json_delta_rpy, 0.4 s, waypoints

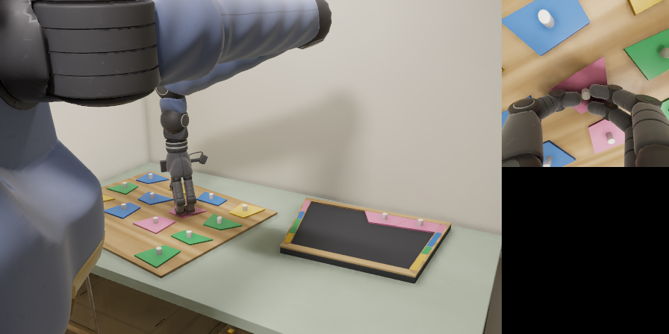R 759 -162 15, -3 -3 -100, -90 -43 4, 10, tips 0 -18 158, 15 15 160, -15 15 160. Base. Camera -516 -470 600, 94 8 -33, 8 -100 0

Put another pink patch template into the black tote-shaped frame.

{"arm": {"position": {"x": -0.4, "y": -0.2, "z": -1.3}, "rotation": {"roll": 0.0, "pitch": 0.1, "yaw": -0.5}, "grip": 0.03, "thumb": {"thumb_x": 0.0, "thumb_y": 1.2, "thumb_z": 1.0}, "index": {"index_x": 0.0, "index_y": -1.2, "index_z": 0.3}, "middle": {"middle_x": 0.0, "middle_y": -5.2, "middle_z": -0.5}}, "base": {"forward": 0.2, "left": -0.1, "turn_left": 0.0}}
